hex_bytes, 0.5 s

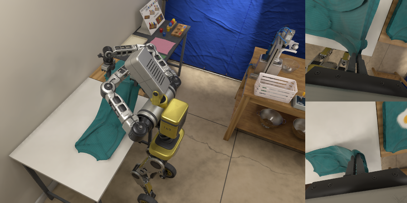R -275 1086 1271, -7 100 3, 42 0 91, 4. L -73 1083 1181, -5 100 2, 41 0 91, 5. Base. Camera 1385, 3 73 68, 100 -4 0

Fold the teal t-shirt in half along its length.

7FF798806800800800FFF804793807800800800FFF800800800
